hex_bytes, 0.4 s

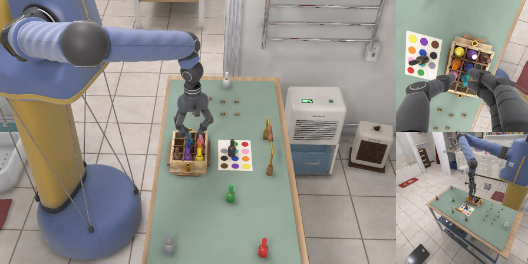R -17 1171 1354, 1 100 0, -99 1 -15, 26, tips 0 -25 177, 15 23 178, -15 24 178. Base. Camera 1309, 0 66 75, 100 0 0

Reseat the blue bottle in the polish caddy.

7DD8DE8A680F7F669ED30800800800800800800800800800800800800
